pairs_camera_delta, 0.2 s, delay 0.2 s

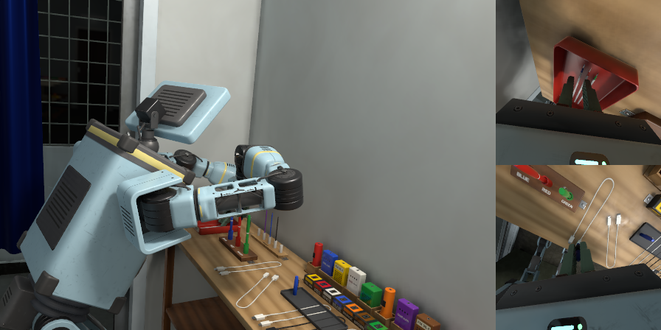R -19 168 1504, -9 97 21, 93 16 -33, 9. L -110 252 1911, -58 79 22, 44 52 -73, 18. Base. Camera 678, 9 -97 -21

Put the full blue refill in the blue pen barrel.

R: grip=-9 | L: position x=+5 y=-45 z=-11 rotation rx=+0.9 ry=+1.3 rz=-3.0 grip=+4 | base forward=+0 left=+0 turn_left=+0.0
